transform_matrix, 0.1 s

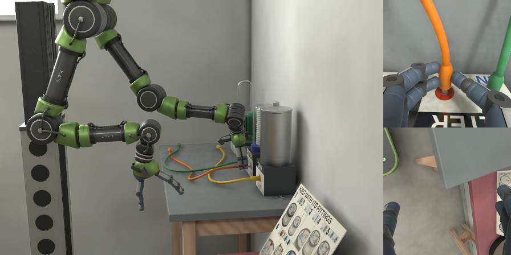R 299 -233 920, 41 -1 -91, 91 -10 41, 126, tips 0 -75 146, 12 74 147, -12 74 147. L 644 134 919, 15 -1 -99, 6 100 0, 12, tips 0 12 145, 12 -17 146, -12 -16 147. Base. Camera 278 -1913 1519, 8 98 -21, 100 -8 -2
right matrix: 0.099 0.906 0.411 0.299 0.995 -0.104 -0.012 -0.233 0.031 0.410 -0.912 0.920; gripper: 0.126; thumb: 0.000 -0.075 0.146; index: 0.012 0.074 0.147; middle: -0.012 0.074 0.147
left matrix: -0.986 0.059 0.154 0.644 0.058 0.998 -0.010 0.134 -0.154 -0.001 -0.988 0.919; gripper: 0.012; thumb: 0.000 0.012 0.145; index: 0.012 -0.017 0.146; middle: -0.012 -0.016 0.147
base: 0.000 0.000 0.000

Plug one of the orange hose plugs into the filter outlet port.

right matrix: 0.099 0.906 0.411 0.299 0.995 -0.104 -0.012 -0.233 0.032 0.410 -0.912 0.920
left matrix: -0.986 0.059 0.156 0.648 0.059 0.998 -0.010 0.133 -0.156 -0.001 -0.988 0.920; gripper: 0.000; thumb: 0.000 -0.006 0.136; index: 0.012 0.002 0.138; middle: -0.012 0.004 0.138
